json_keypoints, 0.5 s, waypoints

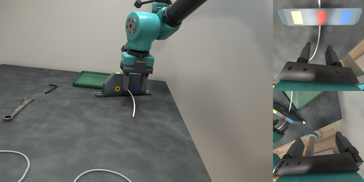R 701 -318 1029, 0 0 -100, 0 -100 0, 94. L 714 -93 863, 4 -7 -100, -86 -51 0, 45. Camera 515 656 1081, 23 -93 -29, -95 -28 11
{"right": {"points": [701.2, -318.4, 1149.3, 701.2, -261.4, 1029.3, 701.2, -375.4, 1029.3]}, "left": {"points": [709.7, -84.3, 982.3, 686.1, -109.0, 862.8, 742.3, -76.1, 862.6]}}

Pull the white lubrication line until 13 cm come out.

{"right": {"points": [701.2, -318.2, 1149.4, 701.2, -261.2, 1029.4, 701.2, -375.2, 1029.4]}, "left": {"points": [658.3, -46.7, 1061.7, 617.1, -71.6, 941.9, 699.1, -23.3, 941.5]}}
